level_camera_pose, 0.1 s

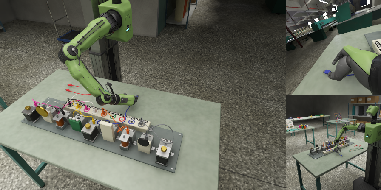R -72 743 835, 23 59 78, 96 1 -29, 17, tips 15 24 124, 15 69 126, 7 44 74, -10 40 66. Base. Camera 796, -1 66 75, 100 1 0
R482686459523559578596501471017t500500500i500500500m500500500r500500500 B500500500

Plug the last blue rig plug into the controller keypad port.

R483687460525558577595501468017
